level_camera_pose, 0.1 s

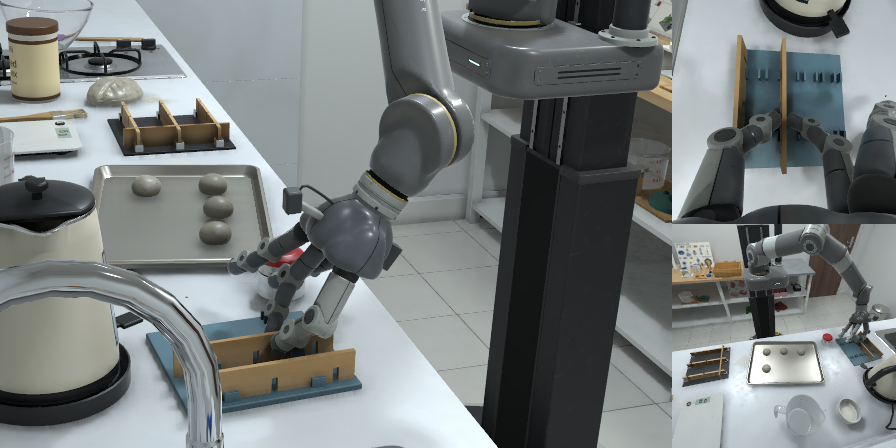R -36 596 1135, -55 83 -14, -34 -6 94, 6, tips 0 -16 176, 30 119 162, 0 13 178, -30 125 156. Camera 643, 2 38 93, 100 -4 0
R491649534445583486466494594006t500500500i500500500m500500500r500500500

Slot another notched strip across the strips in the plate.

R491649534445583486466494594002t500501500i500506494m500495498r500501499
